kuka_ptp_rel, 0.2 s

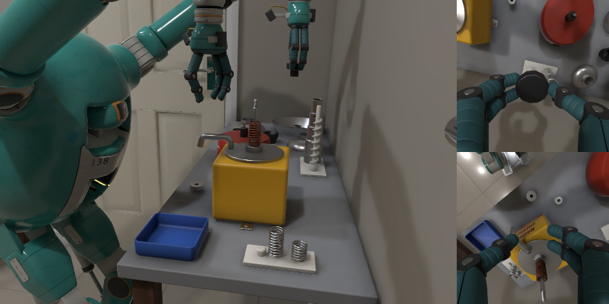R joints 143 44 -80 100 120 -91 22, 400 19 245, 0 0 -100, 42 91 0, 38, tips 0 -28 145, 12 27 147, -12 27 147. L joints 156 65 -115 75 -53 95 142, 555 238 303, 0 0 -100, -32 95 0, 34, tips 0 26 145, 12 -25 146, -12 -25 146. Torso joints 385. Camera 690 -731 368, -29 91 -31, 95 31 1

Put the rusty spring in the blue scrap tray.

R: PTP_REL {A1 -0.74, A2 0.80, A3 -0.22, A4 -7.63, A5 -0.90, A6 -3.45, A7 -8.48}
R: GRIP(38.0)
L: PTP_REL {A1 -0.11, A2 -0.06, A3 -0.02, A4 0.02, A5 0.01, A6 -0.09, A7 0.02}
L: GRIP(19.0)
